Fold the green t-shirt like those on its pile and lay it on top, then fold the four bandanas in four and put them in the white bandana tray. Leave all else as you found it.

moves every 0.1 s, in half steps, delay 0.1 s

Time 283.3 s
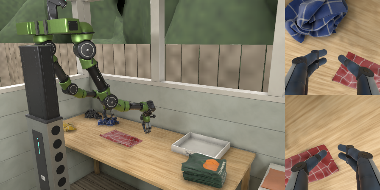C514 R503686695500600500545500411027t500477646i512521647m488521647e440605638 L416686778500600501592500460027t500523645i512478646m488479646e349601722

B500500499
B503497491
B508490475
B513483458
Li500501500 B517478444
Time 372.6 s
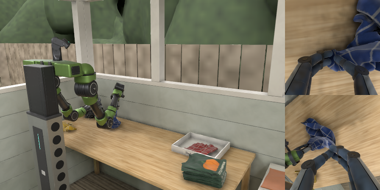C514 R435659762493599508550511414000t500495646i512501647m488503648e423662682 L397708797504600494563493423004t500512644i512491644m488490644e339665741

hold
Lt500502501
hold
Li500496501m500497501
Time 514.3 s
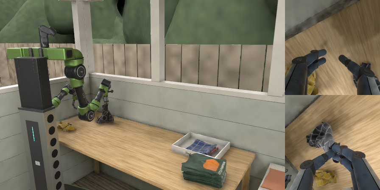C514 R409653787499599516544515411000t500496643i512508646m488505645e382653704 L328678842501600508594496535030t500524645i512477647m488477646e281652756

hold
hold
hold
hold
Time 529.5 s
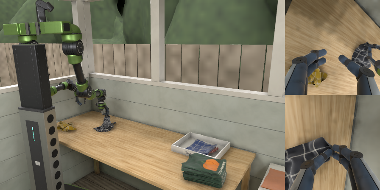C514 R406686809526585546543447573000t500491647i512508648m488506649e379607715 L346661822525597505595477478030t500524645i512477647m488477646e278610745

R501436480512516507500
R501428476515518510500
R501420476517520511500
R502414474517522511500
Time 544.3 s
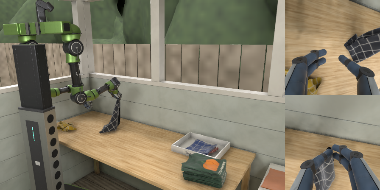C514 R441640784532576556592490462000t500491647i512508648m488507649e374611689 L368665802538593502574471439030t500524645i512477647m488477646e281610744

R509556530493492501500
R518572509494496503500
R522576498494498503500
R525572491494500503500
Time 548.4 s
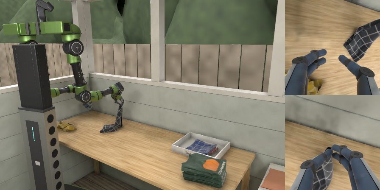C514 R445654787529579554594485471000t500491647i512508648m488506649e381611695 L368665802541591502569470434030t500524645i512477647m488477646e281610744

R488454493506484480500 L498508495510522485500
R488452493506484480500 L498508495510522485500
R486450493507482479500 L498508495513524484500
R486446493506482476500 L499508493514526482500
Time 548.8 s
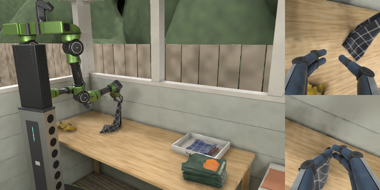C514 R444646787532573560595475479000t500491647i512508648m488506649e378611693 L368667801550587502557469424030t500524645i512477647m488477646e280610745

R484444492506480476500 L499510493515528481500
R482440491507478474500 L501510494515530481500
R482438491508478472500 L501510494516530479500
R481436490504478471500 L502512492516532479500
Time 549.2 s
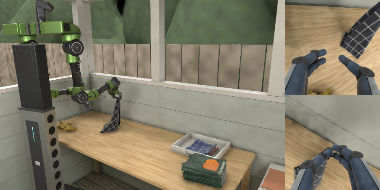C514 R442638786535568565593465487000t500491647i512508648m488506649e376611691 L369668800557582501543470415030t500524645i512477647m488477646e281610745

R481438490501480469500 L501514489517530477500
R478436491499480468500 L503514490519530476500
R478436491500480466500 L503514490522526475500
R478436491500482466500 L503514490525524475500
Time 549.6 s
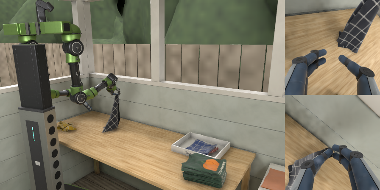C514 R438627784538560570585448498000t500491647i512508648m488506649e373611688 L369670799568573498523476406030t500524645i512477647m488477646e282610748

R478440491499482468500 L504514488527522476500
R478442491499482468500 L504516488524522476500
R480444491498482470500 L506516489524522476500
R480448491499484472500 L506516489523520478500
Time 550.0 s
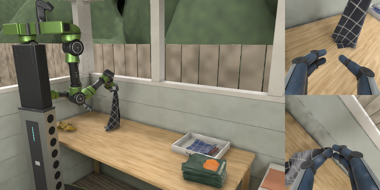C514 R436618783541554573576435505000t500491647i512508648m488506649e372611687 L370671798576565499511485402030t500524645i512477647m488477646e281610747

R481450492499484472500 L506514489522520480500
R482454491500486475500 L506514489519518481500
R482456491500486475500 L506512489518516483500
R482460491499488477500m500488494 L506512489518516483500
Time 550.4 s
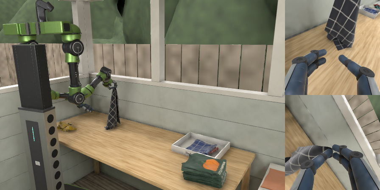C514 R433611782542549577565425512000t500491647i512508648m488506649e370611685 L372673796582557497499496400030t500524645i512477647m488477646e282609749

R484462492500488479500 L505512491517514484500
R483466493500488479500 L506512492516514483500
R486468493499488481500 L506510492514512487500
R489478494 L504508493510510490500
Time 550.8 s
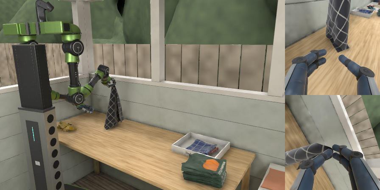C514 R430605781542544579555418516000t500491647i512508648m488506649e370611684 L373675795587549496492506400030t500524645i512477647m488477646e283609750

hold
R496496498
hold
hold
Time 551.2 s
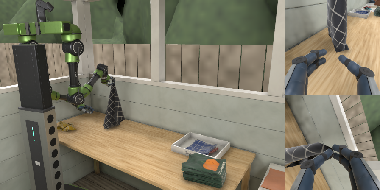C514 R430602781542543580551416518000t500491647i512508648m488506649e370611684 L373675795588546494489509401030t500524645i512477647m488477646e284609751

hold
hold
hold
hold
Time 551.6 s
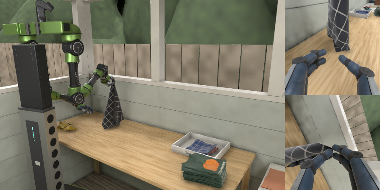C514 R429602781542543580551416518000t500491647i512508648m488506649e370611684 L373675795588547494489509401030t500524645i512477647m488477646e284609751

hold
hold
hold
hold
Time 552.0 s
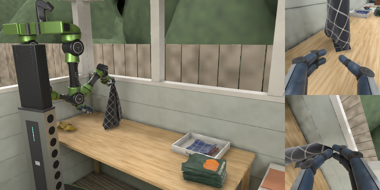C514 R429602781542543580551416518000t500491647i512508648m488506649e370611684 L373675795588547494489509401030t500524645i512477647m488477646e284609751

hold
hold
hold
hold
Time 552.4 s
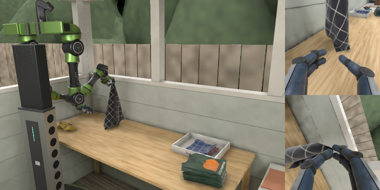C514 R429602781542543580551416518000t500491647i512508648m488506649e370611684 L373675795588547494489509401030t500524645i512477647m488477646e284609751

hold
hold
hold
hold
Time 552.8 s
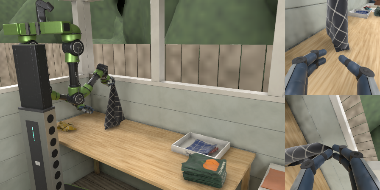C514 R429602781542543580551416518000t500491647i512508648m488506649e370611684 L373675795588547494489509401030t500524645i512477647m488477646e284609751

hold
hold
hold
hold
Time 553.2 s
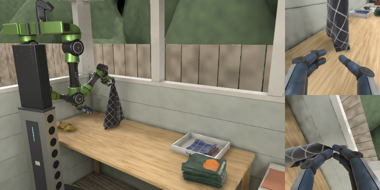C514 R429602781542543580551416518000t500491647i512508648m488506649e370611684 L373675795588547494489509401030t500524645i512477647m488477646e284609751

hold
hold
hold
hold
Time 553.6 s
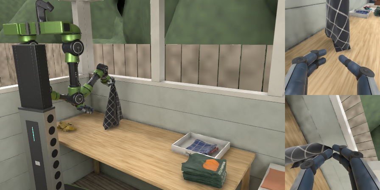C514 R429602781542543580551416518000t500491647i512508648m488506649e370611684 L373675795588547494489509401030t500524645i512477647m488477646e284609751

hold
hold
hold
hold
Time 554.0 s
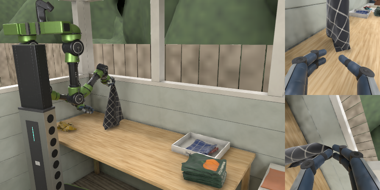C514 R429602781542543580551416518000t500491647i512508648m488506649e370611684 L373675795588547494489509401030t500524645i512477647m488477646e284609751

hold
hold
hold
hold
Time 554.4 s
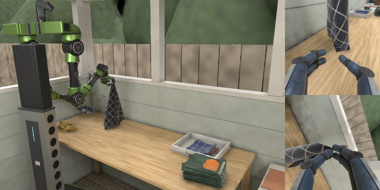C514 R429602781542543580551416518000t500491647i512508648m488506649e370611684 L373675795588547494489509401030t500524645i512477647m488477646e284609751

hold
hold
hold
hold
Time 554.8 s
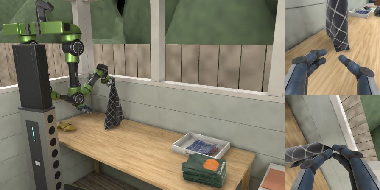C514 R429602781542543580551416518000t500491647i512508648m488506649e370611684 L373675795588547494489509401030t500524645i512477647m488477646e284609751

hold
hold
hold
hold
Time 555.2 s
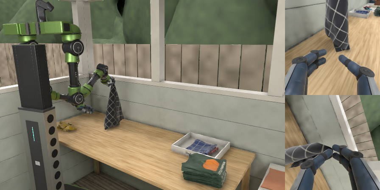C514 R429602781542543580551416518000t500491647i512508648m488506649e370611684 L373675795588547494489509401030t500524645i512477647m488477646e284609751

hold
hold
hold
hold
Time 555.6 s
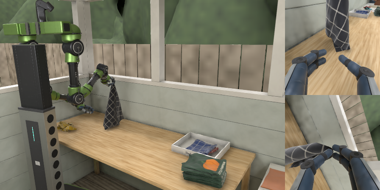C514 R429602781542543580551416518000t500491647i512508648m488506649e370611684 L373675795588547494489509401030t500524645i512477647m488477646e284609751

hold
hold
hold
hold
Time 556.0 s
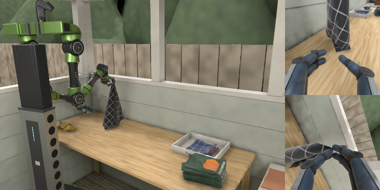C514 R429602781542543580551416518000t500491647i512508648m488506649e370611684 L373675795588547494489509401030t500524645i512477647m488477646e284609751

hold
hold
hold
hold
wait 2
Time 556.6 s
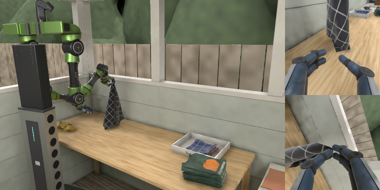C514 R429602781542543580551416518000t500491647i512508648m488506649e370611684 L373675795588547494489509401030t500524645i512477647m488477646e284609751

hold
hold
hold
hold
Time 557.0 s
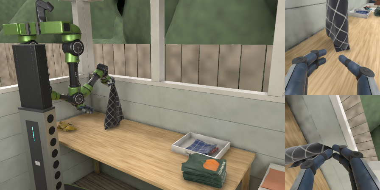C514 R429602781542543580551416518000t500491647i512508648m488506649e370611684 L373675795588547494489509401030t500524645i512477647m488477646e284609751

hold
hold
hold
hold
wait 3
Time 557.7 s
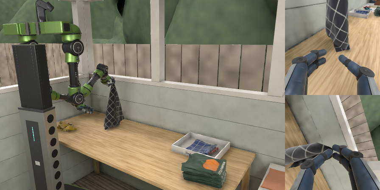C514 R429602781542543580551416518000t500491647i512508648m488506649e370611684 L373675795588547494489509401030t500524645i512477647m488477646e284609751

hold
hold
hold
hold
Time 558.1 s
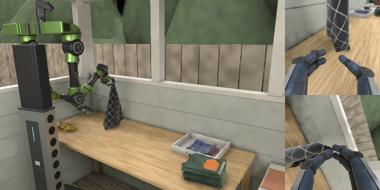C514 R429602781542543580551416518000t500491647i512508648m488506649e370611684 L373675795588547494489509401030t500524645i512477647m488477646e284609751

hold
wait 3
L492500502499490502500
L484498505497482501500
L474498507496474503500
